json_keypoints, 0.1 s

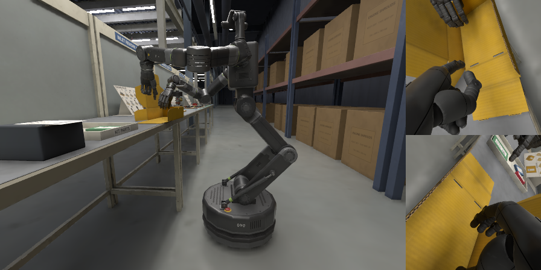R 508 -14 897, 20 -2 -98, 5 100 -1, 64, tips 15 7 124, 21 87 125, 4 86 125, -13 87 122, -28 89 109. L 494 298 958, 3 19 -98, -26 95 18, 0, tips 40 -84 85, 26 -136 105, 6 -30 89, -8 -26 89, -19 -32 97. Base. Camera 102 1261 938, 12 -98 -18, -99 -11 -2
{"right": {"points": [483.6, -11.4, 1014.4, 505.6, -55.6, 897.3, 510.1, 28.4, 896.6], "thumb": [15.4, 7.4, 123.9], "index": [21.2, 86.7, 125.1], "middle": [4.2, 86.4, 125.4], "ring": [-12.8, 87.2, 121.8], "little": [-27.5, 88.8, 109.1]}, "left": {"points": [490.6, 274.7, 1076.0, 491.8, 307.5, 960.2, 496.9, 288.5, 956.6], "thumb": [40.3, -83.6, 84.9], "index": [26.0, -136.4, 104.9], "middle": [5.6, -30.0, 88.9], "ring": [-8.2, -25.7, 89.3], "little": [-19.3, -32.0, 97.3]}, "base": [0.0, 0.0, 0.000]}

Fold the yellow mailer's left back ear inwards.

{"right": {"points": [485.3, -10.1, 998.3, 507.4, -54.4, 881.1, 512.0, 29.7, 880.5], "thumb": [15.5, 7.5, 123.9], "index": [21.2, 86.5, 125.1], "middle": [4.2, 86.2, 125.4], "ring": [-12.7, 87.0, 122.1], "little": [-27.6, 88.6, 108.7]}, "left": {"points": [509.0, 287.4, 1071.9, 499.1, 327.6, 958.8, 506.4, 309.8, 953.6], "thumb": [31.3, -83.6, 87.9], "index": [27.0, -143.4, 97.9], "middle": [5.6, -28.0, 80.9], "ring": [-8.2, -23.7, 81.3], "little": [-15.3, -31.0, 94.3]}}
